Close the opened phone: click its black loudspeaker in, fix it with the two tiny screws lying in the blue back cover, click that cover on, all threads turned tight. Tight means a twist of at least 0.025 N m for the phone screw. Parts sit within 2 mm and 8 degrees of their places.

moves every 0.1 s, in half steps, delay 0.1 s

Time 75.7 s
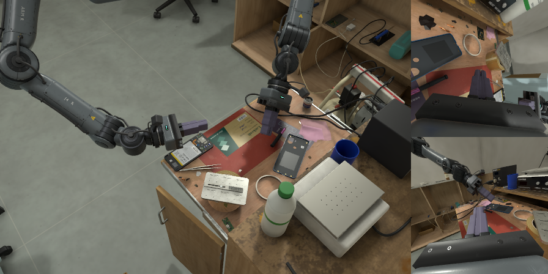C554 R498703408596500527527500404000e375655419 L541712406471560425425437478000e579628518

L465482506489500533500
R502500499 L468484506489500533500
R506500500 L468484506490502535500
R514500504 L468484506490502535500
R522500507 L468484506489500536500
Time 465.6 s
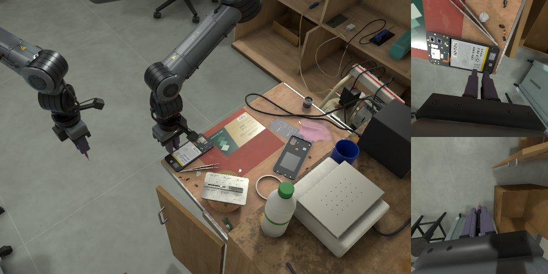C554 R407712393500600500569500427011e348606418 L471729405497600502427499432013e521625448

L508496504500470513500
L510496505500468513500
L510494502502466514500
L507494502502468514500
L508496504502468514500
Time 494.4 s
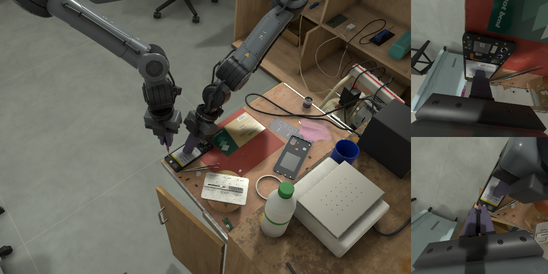C554 R467717403500600500597500476011e409602420 L482733404457582463565500424000e559649481

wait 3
R498506501
R498512501
R498512501
hold
R498504501
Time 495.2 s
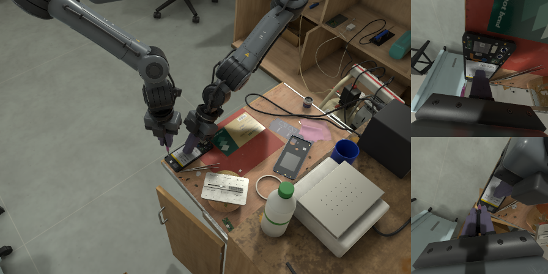C554 R467719403500600500597500476011e409603420 L482733404457582463565500424000e559649481

R498506501
R498508501
R497510503
R495512504
R495514504500506500500
R497514503500542500500
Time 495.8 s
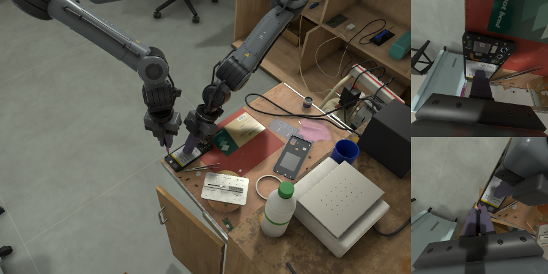C554 R467719403500600500597500476011e409603420 L482733404457582463565500424000e559649481

R497514503501580502500
R497514503501598502500
R497514503500600500500
R497514503500600500500
R497514503501600502500
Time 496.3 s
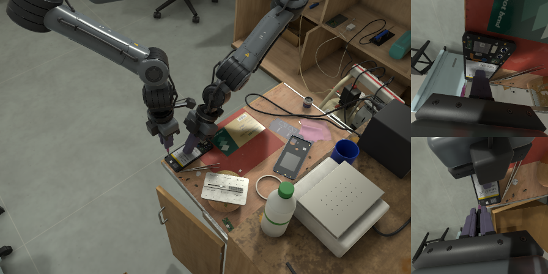C554 R467719402501600500551500414011e405609418 L482733404457582463565500424000e559649481

R497514503501602502500
R495514504500602500500
R495514504500600500500
R497514503501600502500
R496514501501600502500
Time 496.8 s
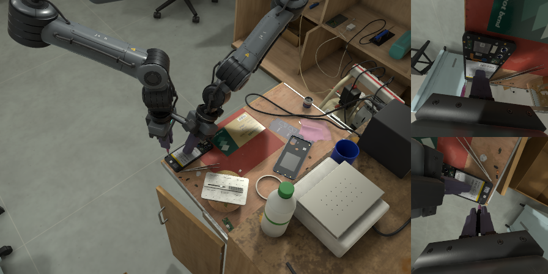C554 R467719402500600500459500409011e402618415 L482733404457582463565500424000e559649481

R494514502500600500500
R494514502500602500500e492518499
R494514502501602502500e503506500
R495516504501600502500e506504500
R494516505501600502500e500508500
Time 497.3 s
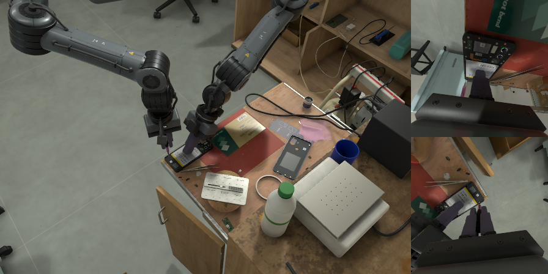C554 R467719402501600501402501481011e400623415 L482733404457582463565500424000e559649481

R494514505500600500500e496508498
R494514505498602501500e502506499
R495516504501602502500e501508502
R495516504501600502500e506506500
R495516507501600502500e498514501
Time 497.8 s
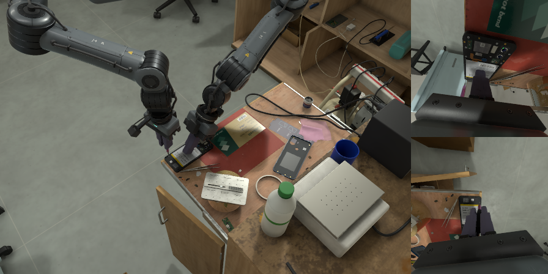C554 R467719402501600500428500569011e399623415 L482733404457582463565500424000e559649481

R495516507501600502500e498512501
R495516507501602502500e501508502
R495516507501602502500e501506502
R495516507501602502500e503508500
R495516507501594502500e501506502
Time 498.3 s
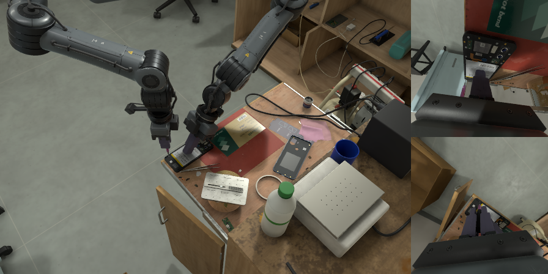C554 R467719402501600500515500599011e399623415 L482733404457582463565500424000e559649481

R495516507501558502500e501506502
hold
R495516504501504502500
hold
hold
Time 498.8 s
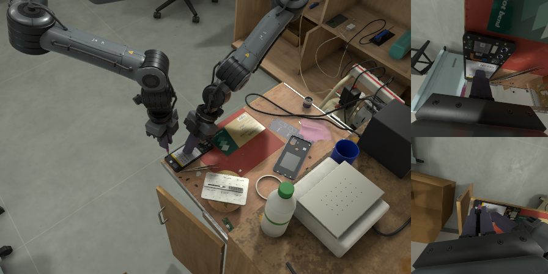C554 R467719402500600500548499588011e399622415 L482733404457582463565500424000e559649481

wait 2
R495516507498534501500e498510501
R495516507498568501500e503506500
R497516505501578502500e500512503
R497516505503574500500e497522500
R497516505501546502500
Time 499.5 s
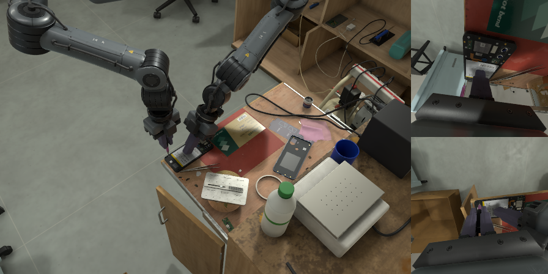C554 R467719402500600500578500562011e399623415 L482733404457582463565500424000e559649481

hold
hold
hold
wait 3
R495508504 L504494505
R497500503 L514482507
